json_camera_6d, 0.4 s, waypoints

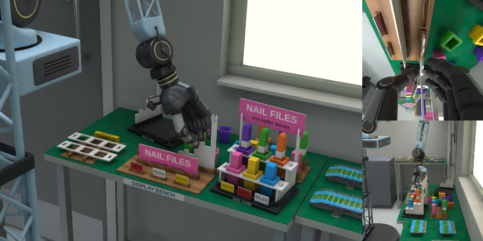R 46 51 1644, 44 87 24, 42 -43 80, 15, tips 0 -20 176, 30 18 178, 0 18 178, -30 18 178. Camera 1605, 2 -91 -41
{"arm": {"position": [0.046, 0.051, 1.644], "rotation": [-0.797, 0.248, 0.551, 0.419, -0.431, 0.799], "gripper": 0.015, "thumb": [0.000, -0.020, 0.176], "index": [0.030, 0.018, 0.178], "middle": [0.000, 0.018, 0.178], "ring": [-0.030, 0.018, 0.178]}}

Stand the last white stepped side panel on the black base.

{"arm": {"position": [0.045, 0.084, 1.661], "rotation": [-0.797, 0.248, 0.551, 0.418, -0.431, 0.799], "gripper": 0.009, "thumb": [0.000, -0.016, 0.176], "index": [0.030, 0.013, 0.178], "middle": [0.000, 0.013, 0.178], "ring": [-0.030, 0.013, 0.178]}}
